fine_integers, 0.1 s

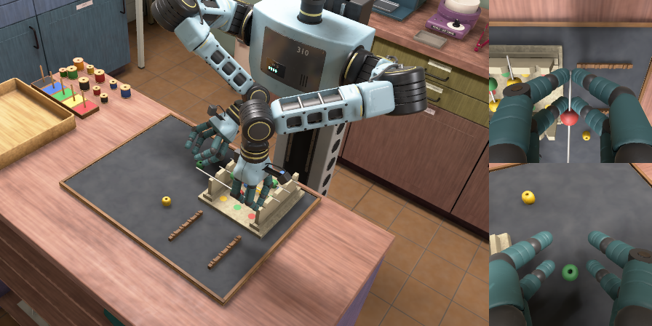R 410 -79 66, 74 -27 -61, -34 -94 0, 36, tips 19 -26 131, 19 26 131, -19 26 131, -19 -27 131. L 515 174 143, 0 5 -100, 100 0 0, 0, tips 19 8 131, 19 -8 131, -19 -8 131, -19 7 131. Base. Camera 1174 576 949, -62 -41 -67, -61 79 8
41042,-7902,6638,26506,-4679,12961,3607,1862,-2620,13091,1857,2606,13081,-1857,2639,13122,-1857,-2659,13097,51536,17370,14311,-21974,-21946,-507,0,1854,762,13078,1857,-771,13058,-1857,-850,13096,-1857,719,13086,0,0,0

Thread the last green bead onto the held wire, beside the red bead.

41022,-7940,6619,26493,-4687,12982,3576,1863,-2626,13088,1857,2589,13068,-1857,2584,13048,-1857,-2599,13054,51536,17361,14322,-21974,-21943,-510,0,1855,304,12876,1857,-3,12703,-1857,-250,12796,-1857,319,12886,3,-3,0
